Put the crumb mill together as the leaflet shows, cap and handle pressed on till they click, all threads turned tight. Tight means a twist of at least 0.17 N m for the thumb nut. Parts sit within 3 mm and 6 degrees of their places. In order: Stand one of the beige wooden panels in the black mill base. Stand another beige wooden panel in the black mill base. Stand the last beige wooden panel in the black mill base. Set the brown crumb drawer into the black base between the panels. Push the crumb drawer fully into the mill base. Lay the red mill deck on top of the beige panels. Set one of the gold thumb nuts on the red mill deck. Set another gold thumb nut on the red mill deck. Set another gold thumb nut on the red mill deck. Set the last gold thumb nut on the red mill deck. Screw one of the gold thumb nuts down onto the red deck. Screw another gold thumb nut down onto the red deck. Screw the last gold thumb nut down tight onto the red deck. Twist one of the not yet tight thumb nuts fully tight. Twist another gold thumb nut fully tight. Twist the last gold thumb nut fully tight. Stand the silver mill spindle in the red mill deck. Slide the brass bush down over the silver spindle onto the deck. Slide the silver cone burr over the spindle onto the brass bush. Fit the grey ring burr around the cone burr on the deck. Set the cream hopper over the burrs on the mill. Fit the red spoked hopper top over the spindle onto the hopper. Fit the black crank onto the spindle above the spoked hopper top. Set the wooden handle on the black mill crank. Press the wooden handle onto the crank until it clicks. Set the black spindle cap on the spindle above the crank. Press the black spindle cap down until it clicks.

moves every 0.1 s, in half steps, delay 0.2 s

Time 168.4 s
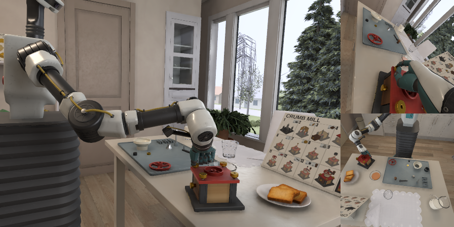C506 R524569445503599514518486597000t533578595i529612621m506540564r490537559l478537554e442523416

R497458473500506500500i500495502
R498470450500514500500i499499501
R499486428500522500500i499502499
R498498416500526500500i499504499
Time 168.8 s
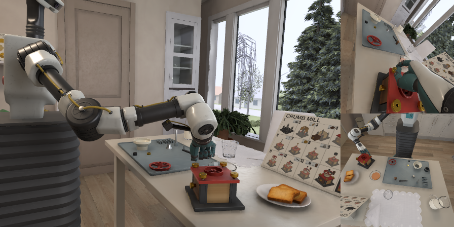C506 R524563443503599513520487597000t533578595i530607622m506540564r490537559l478537554e441521412

R499504414500526500500
R500506424501522498500
R500518451501514498500
R498528479500506500500
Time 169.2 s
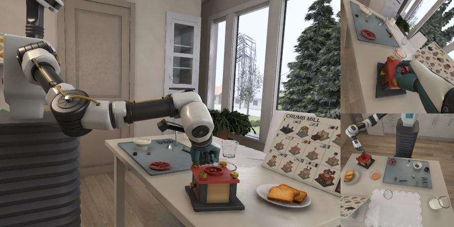C506 R524563426505599512536487592000t533578595i529610621m506540564r490537559l478537554e437515402

R497522498
hold
Ri500497501
hold
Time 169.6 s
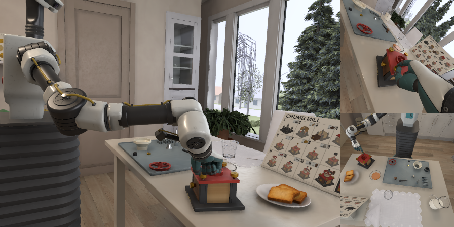C506 R525568419506599513542486590000t533578595i529612620m506540564r490537559l478537554e436514401

R497498498i500496501
R506498485i500495502
R512498469498500499500
R504496459
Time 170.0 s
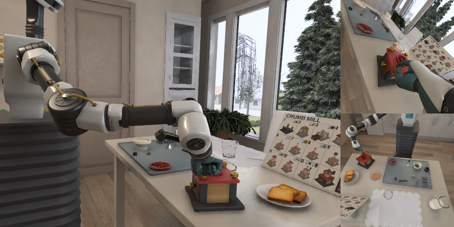C506 R525568419506599513542486590000t533578595i529613620m506540564r490537559l478537554e436514401

R485496458
R467496470i500491503
R456494489i500498501
R459494513i500502499
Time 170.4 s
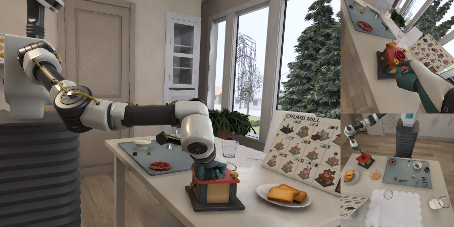C506 R525568411506599512542486590000t533578595i529608622m506540564r490537559l478537554e439513403

R467496530
R487496540
R507496539
R525496527i500501500
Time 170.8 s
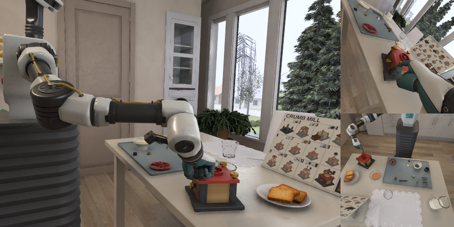C506 R518568414506599512542487590000t533578595i529609622m506540564r490537559l478537554e430509393

R536496511
R537496492
R533496474i496500500
R513498460i495497502
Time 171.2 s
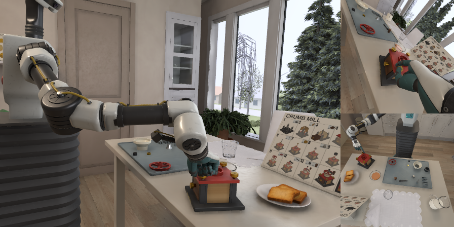C506 R523568419506599513541486590000t533578595i535612620m506540564r490537559l478537554e434513398

R489500456i494494503
R468498465i496492504
R454496485i498491503
R456494511i501496501
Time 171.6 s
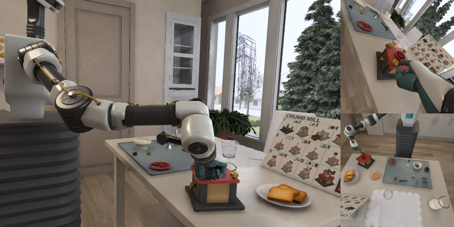C506 R526569411506599513542486590000t533578595i527614620m506540564r490537559l478537554e439513403

R465496529i502500500
R487496540
R507496539
R525498527
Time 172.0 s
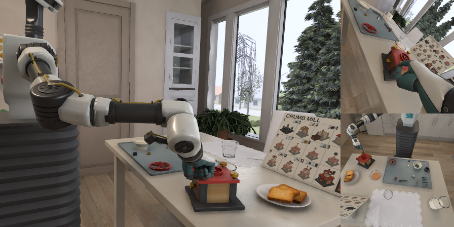C506 R518568414506599512542487590000t533578595i528609622m506540564r490537559l478537554e430509393

R535496510
R537496492
R533496474i496500500
R513498460
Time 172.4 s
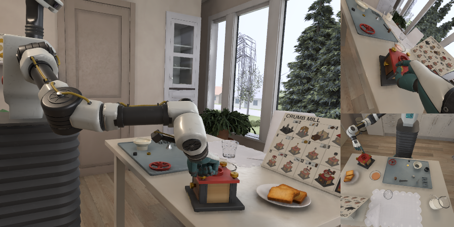C506 R523568419506599513541486590000t533578595i535612620m506540564r490537559l478537554e434513398

R489498456i494493503
R466498464
R454496482i498493503
R456494511i501498501
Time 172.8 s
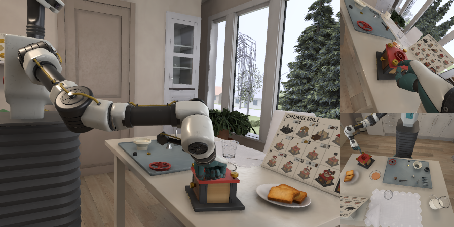C506 R526569412506599513542486590000t533578595i527612620m506540564r490537559l478537554e439513403

R467494530i502500500
R486496541
R507496539
R525498527
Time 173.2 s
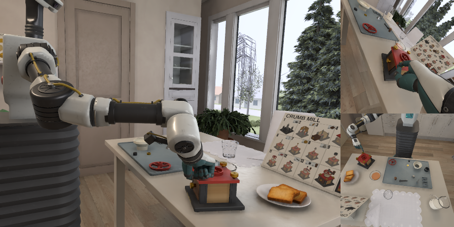C506 R518568414506599512542487590000t533578595i528609622m506540564r490537559l478537554e430509393

R536498508
R537496489
R531496473
R513498460i493496502
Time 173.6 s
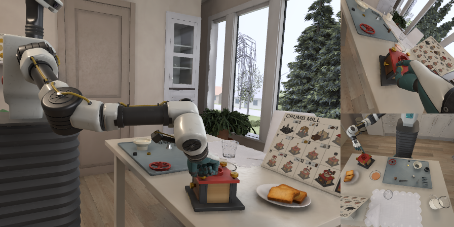C506 R523568419506599513541486590000t533578595i535612620m506540564r490537559l478537554e434514399

R489500456i495495502
R467498467i498494503
R456494486i500494503
R458494512i501497501
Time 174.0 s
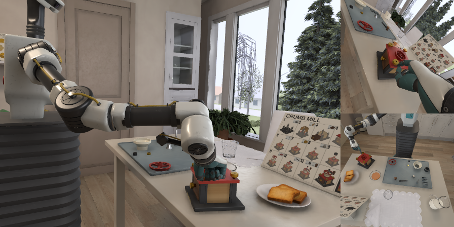C506 R526569411506599513542486590000t533578595i527613620m506540564r490537559l478537554e439513403

R467496530
R487496540i501501499
R507496539i501501500
R525496527
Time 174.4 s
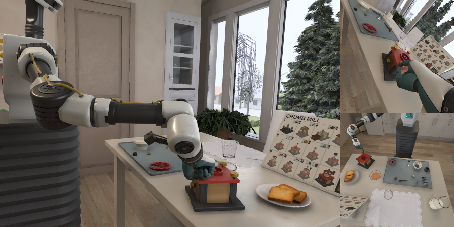C506 R518569414506599512542487590000t533578595i528609621m506540564r490537559l478537554e430509393

R535496510
R537496489
R531498473i494500500
R513498460i493495502
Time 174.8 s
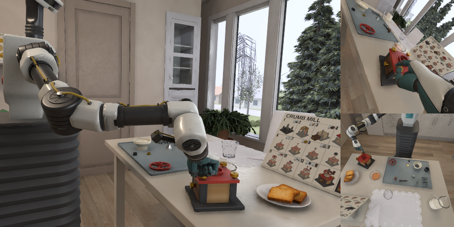C506 R523568419506599513541486590000t533578595i535612620m506540564r490537559l478537554e434514398

R489500456i494493503
R467498467i497491504
R456496486i500495502
R458494512i502499501
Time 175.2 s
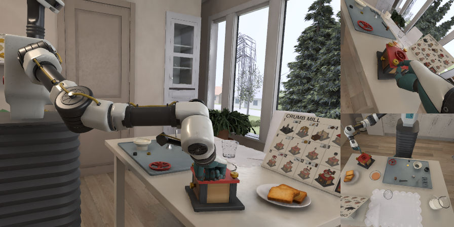C506 R526569411506599513542486590000t533578595i527611620m506540564r490537559l478537554e439513403

R467494530i502501500
R487496540
R507496539
R525498527
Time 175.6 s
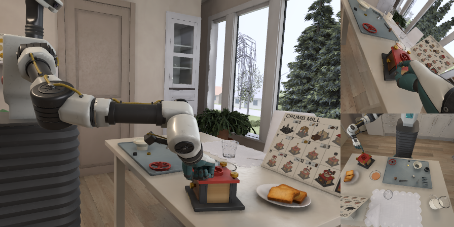C506 R518569414506599512542487590000t533578595i528610622m506540564r490537559l478537554e430509393

R534496511i500501499
R527496504i498502499
Ri495501500
R503498495i496498501
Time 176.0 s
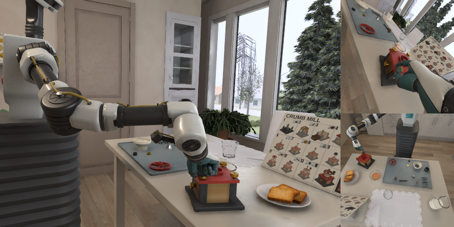C506 R523569419506599513541486590000t533578595i534611621m506540564r490537559l478537554e434514398

Ri495496502
Ri495495502
Ri494494502
R502498490i495493502
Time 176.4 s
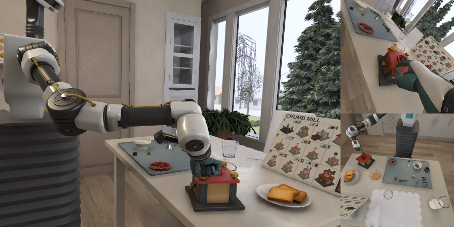C506 R524569419506599513541486590000t533578595i531614620m506540564r490537559l478537554e436514401

R512498476i496493503
R512496465i497493503
R497498459i499493503
R476498464i499492503
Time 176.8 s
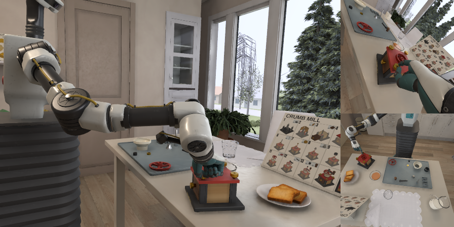C506 R526569418506599513541486590000t533578595i527615619m506540564r490537559l478537554e438514403

R462496478i503500500
R457494499i503502499
R461494521
R475494536
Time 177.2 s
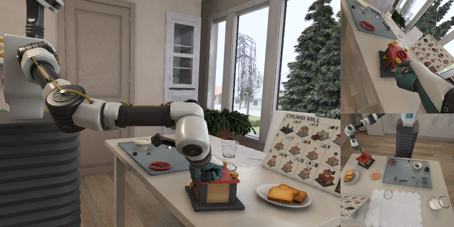C506 R522569410506599512542486590000t533578595i526607622m506540564r490537559l478537554e436512399

R496496541
R518496534
R531498519
R536498501
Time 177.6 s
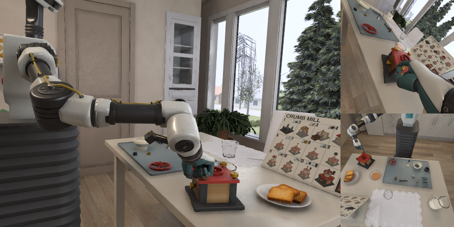C506 R519569417506599512542486590000t533578595i529609621m506540564r490537559l478537554e430510393

R535496481i497501500
R526496467i495499501
R501498457i494493504
R477500460i494490505
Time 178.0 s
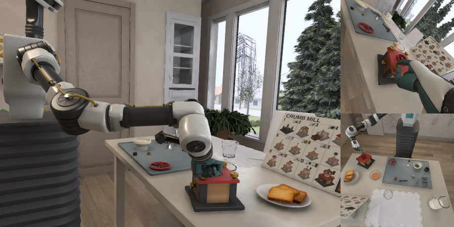C506 R525569418506599513541486590000t533578595i535616618m506540564r490537559l478537554e438514403

R458498473
R453494497i499494503
R461494521i502500500
R476496537
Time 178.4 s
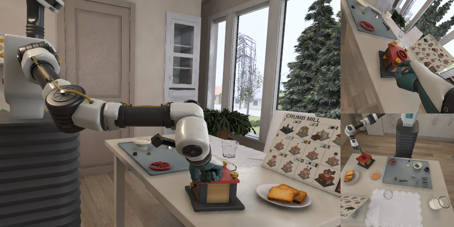C506 R522569410506599512542486590000t533578595i526609622m506540564r490537559l478537554e436512399

R497498542
R516496533i501501499
R532496517
R537496499
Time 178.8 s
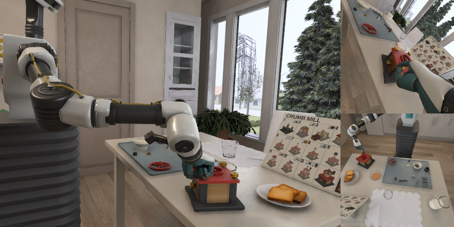C506 R519569417506599512542486590000t533578595i529609622m506540564r490537559l478537554e430510393

R536496484i498503499
R524496466i494499501
R504498456i492495503
R482500456i492491505
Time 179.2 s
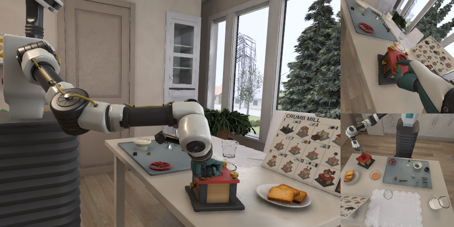C506 R526569417506599513540486590000t533578595i537617617m506540564r490537559l478537554e437515403

R460500470i494488506
R452498496i498489505
R456494521i500495502
R475494536i502499500
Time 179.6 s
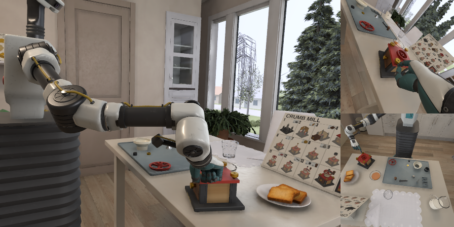C506 R522569410506599512542486590000t533578595i527611621m506540564r490537559l478537554e436512400

R497496542i503502499
R519496533
R532498517
R534496500
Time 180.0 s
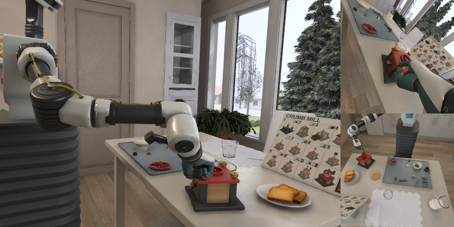C506 R519569417506599512542486590000t533578595i528609622m506540564r490537559l478537554e430510393

R536496484
R528496471i491505499
R515496461i486504500
R496496461i483502501
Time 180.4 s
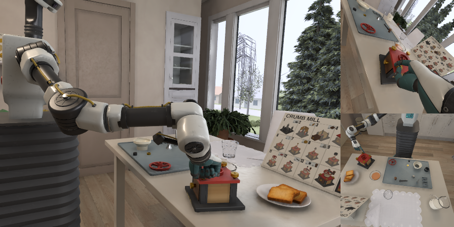C506 R524569416506599513539486591000t533578595i541608621m506540564r490537559l478537554e437514402

R479492471i482500501
R468492490i483498502
R468494514i487497502
R477496533i492495501
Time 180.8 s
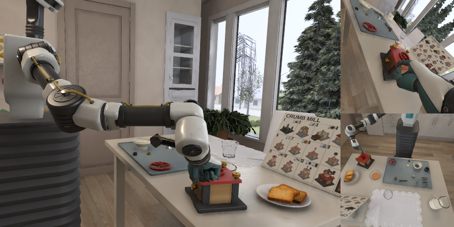C506 R522569411506599512539486591000t533578595i531614620m506540564r490537559l478537554e436512400

R495496543i502497501
R515494535i506499500
R531496519
R530498509i504501500
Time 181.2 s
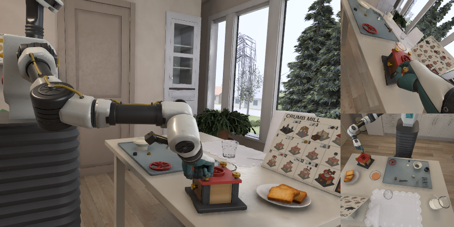C506 R519569417506599512542486590000t533578595i523609622m506540564r490537559l478537554e430510393

R519498511
R506496509
hold
hold
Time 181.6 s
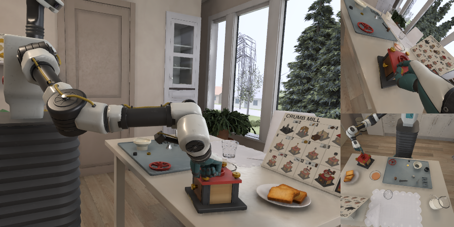C506 R525569419506599512542486590000t533578595i529610621m506540564r490537559l478537554e436515401

hold
hold
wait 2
R499496504
hold
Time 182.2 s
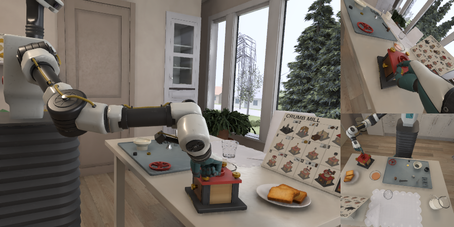C506 R525569420506599512542486590000t533578595i529610622m506540564r490537559l478537554e436515401

hold
hold
R503478502500504500500
R509464504500510500500
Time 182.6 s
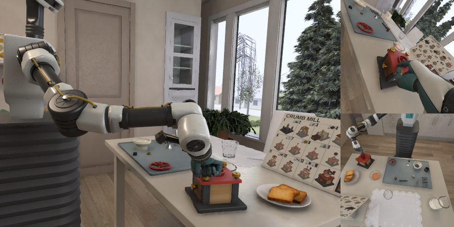C506 R525569420506599512542486590000t533578595i529610622m506540564r490537559l478537554e436515402

R525466510500520500500
R539480515500530500500
R547484520500534500500
R549484520498536499500
